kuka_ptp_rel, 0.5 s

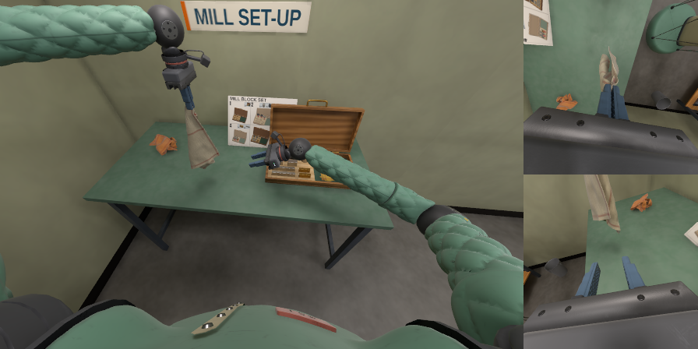R joints 48 37 -62 110 90 -41 -35, 702 73 1062, 8 90 -42, 100 -9 0, 41. L joints 116 55 -108 111 105 -88 -42, 719 287 1300, 0 0 -100, -100 10 0, 2. Torso joints 828. Base. Head 3 47. Camera 144 6 1586, 67 4 -74, 5 -100 0

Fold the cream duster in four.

L: GRIP(0.0)
